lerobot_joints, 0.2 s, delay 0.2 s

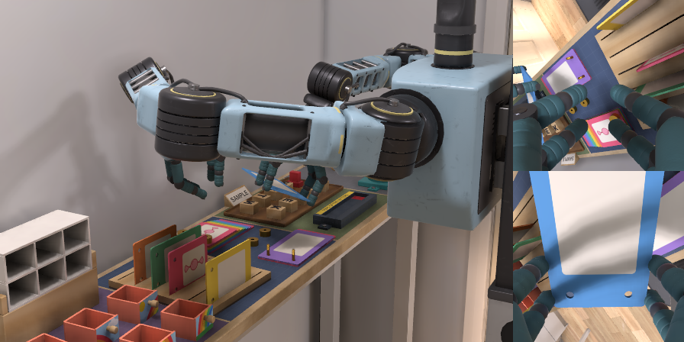R joints 86 47 -86 134 -105 73 37, 377 -40 962, 25 33 -91, -56 -72 -42, 84, tips 19 -50 131, 19 50 131, -19 51 132, -19 -50 131. L joints 100 43 -97 89 -54 85 99, 460 116 1005, -28 -39 -88, 52 71 -48, 20, tips 19 18 131, 19 -18 131, -19 -18 131, -19 18 131. Torso joints 672. Base. Camera -336 1298 1455, 48 -83 -29, -87 -50 -1
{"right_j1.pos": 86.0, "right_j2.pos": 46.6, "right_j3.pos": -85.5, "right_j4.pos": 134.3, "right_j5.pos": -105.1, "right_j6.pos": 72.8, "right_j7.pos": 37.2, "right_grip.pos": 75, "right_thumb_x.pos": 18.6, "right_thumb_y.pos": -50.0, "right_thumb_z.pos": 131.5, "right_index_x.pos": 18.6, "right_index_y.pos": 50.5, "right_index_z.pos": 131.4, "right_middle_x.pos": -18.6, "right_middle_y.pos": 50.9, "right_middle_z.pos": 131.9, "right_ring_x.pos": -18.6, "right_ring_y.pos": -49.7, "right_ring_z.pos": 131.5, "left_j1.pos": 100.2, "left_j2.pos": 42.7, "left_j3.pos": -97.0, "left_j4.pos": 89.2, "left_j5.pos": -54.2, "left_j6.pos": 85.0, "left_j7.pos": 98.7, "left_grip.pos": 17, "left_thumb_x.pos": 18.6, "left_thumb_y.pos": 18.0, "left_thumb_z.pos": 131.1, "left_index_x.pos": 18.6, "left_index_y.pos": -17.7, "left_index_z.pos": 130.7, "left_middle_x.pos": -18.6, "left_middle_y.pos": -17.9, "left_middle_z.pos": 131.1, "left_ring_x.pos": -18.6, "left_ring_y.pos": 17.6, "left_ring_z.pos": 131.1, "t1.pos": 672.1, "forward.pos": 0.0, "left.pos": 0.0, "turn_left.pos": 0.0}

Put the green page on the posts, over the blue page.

{"right_j1.pos": 87.1, "right_j2.pos": 40.1, "right_j3.pos": -89.6, "right_j4.pos": 128.0, "right_j5.pos": -102.8, "right_j6.pos": 85.0, "right_j7.pos": 63.6, "right_grip.pos": 62, "right_thumb_x.pos": 18.6, "right_thumb_y.pos": -35.4, "right_thumb_z.pos": 132.2, "right_index_x.pos": 18.6, "right_index_y.pos": 26.7, "right_index_z.pos": 131.2, "right_middle_x.pos": -18.6, "right_middle_y.pos": 29.1, "right_middle_z.pos": 132.5, "right_ring_x.pos": -18.6, "right_ring_y.pos": -26.0, "right_ring_z.pos": 131.2, "left_j1.pos": 101.3, "left_j2.pos": 35.1, "left_j3.pos": -99.1, "left_j4.pos": 85.2, "left_j5.pos": -66.4, "left_j6.pos": 91.9, "left_j7.pos": 75.3, "left_grip.pos": 17, "left_thumb_x.pos": 18.6, "left_thumb_y.pos": 17.9, "left_thumb_z.pos": 131.2, "left_index_x.pos": 18.6, "left_index_y.pos": -18.5, "left_index_z.pos": 130.3, "left_middle_x.pos": -18.6, "left_middle_y.pos": -18.1, "left_middle_z.pos": 130.6, "left_ring_x.pos": -18.6, "left_ring_y.pos": 17.8, "left_ring_z.pos": 131.2, "t1.pos": 671.2, "forward.pos": 0.0, "left.pos": 0.0, "turn_left.pos": 0.0}
